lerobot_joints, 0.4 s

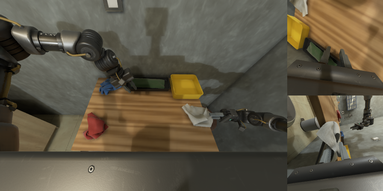R joints 39 69 -90 69 -6 84 -57, 376 -431 10, 7 99 -10, 1 10 99, 26. L joints 102 28 -106 114 -51 8 12, 476 67 160, -1 -43 -90, -24 88 -41, 30. Torso joints 717. Base. Head 0 55. Camera 122 0 602, 57 0 -82, 0 -100 0
{"right_j1.pos": 39.4, "right_j2.pos": 69.3, "right_j3.pos": -90.3, "right_j4.pos": 68.7, "right_j5.pos": -5.9, "right_j6.pos": 83.6, "right_j7.pos": -56.5, "right_grip.pos": 24, "left_j1.pos": 102.2, "left_j2.pos": 27.9, "left_j3.pos": -105.6, "left_j4.pos": 113.8, "left_j5.pos": -51.2, "left_j6.pos": 8.0, "left_j7.pos": 12.2, "left_grip.pos": 27, "t1.pos": 717.3, "forward.pos": 0.0, "left.pos": 0.0, "turn_left.pos": 0.0, "pan.pos": 0.0, "tilt.pos": 55.1}

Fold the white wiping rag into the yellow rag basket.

{"right_j1.pos": 39.3, "right_j2.pos": 69.3, "right_j3.pos": -90.2, "right_j4.pos": 69.1, "right_j5.pos": -5.9, "right_j6.pos": 83.3, "right_j7.pos": -56.5, "right_grip.pos": 18, "left_j1.pos": 102.2, "left_j2.pos": 27.9, "left_j3.pos": -105.6, "left_j4.pos": 113.8, "left_j5.pos": -51.2, "left_j6.pos": 8.0, "left_j7.pos": 12.2, "left_grip.pos": 27, "t1.pos": 717.3, "forward.pos": 0.2, "left.pos": 0.0, "turn_left.pos": 0.0, "pan.pos": 0.1, "tilt.pos": 55.0}
